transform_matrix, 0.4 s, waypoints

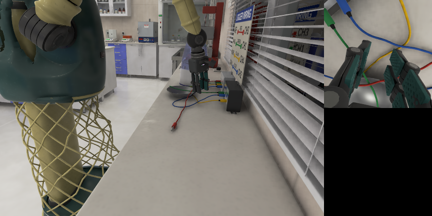R 690 -33 977, 16 12 -98, -78 -59 -20, 34. Base. Camera 591 -979 1243, -9 92 -38, 100 10 1
matrix: 0.604 -0.780 0.164 0.690 -0.797 -0.592 0.119 -0.033 0.004 -0.203 -0.979 0.977; gripper: 0.034
base: 0.000 0.000 0.000

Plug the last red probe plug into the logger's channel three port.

matrix: 0.228 -0.969 0.093 0.633 -0.974 -0.227 0.018 -0.170 0.004 -0.095 -0.995 0.971; gripper: 0.039
